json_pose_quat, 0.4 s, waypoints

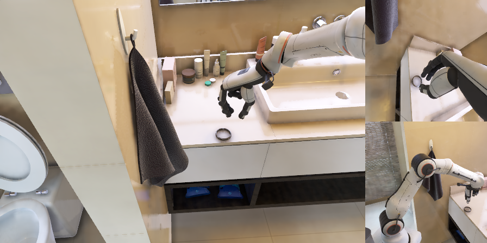R 608 -333 955, -6 -1 -100, 98 20 -6, 23, tips 22 44 176, 33 88 178, 9 88 178, -14 57 94, -30 56 85. Camera 257 294 1572, 52 -52 -68, -74 -68 -4
{"arm": {"position": [0.608, -0.333, 0.955], "rotation": [0.022, -0.631, -0.775, 0.021], "gripper": 0.023, "thumb": [0.022, 0.044, 0.176], "index": [0.033, 0.088, 0.178], "middle": [0.009, 0.088, 0.178], "ring": [-0.014, 0.057, 0.094], "little": [-0.030, 0.056, 0.085]}}

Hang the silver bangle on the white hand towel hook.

{"arm": {"position": [0.626, -0.344, 0.916], "rotation": [0.011, -0.628, -0.778, 0.018], "index": [0.033, 0.089, 0.177], "middle": [0.009, 0.089, 0.177], "ring": [-0.014, 0.058, 0.094]}}
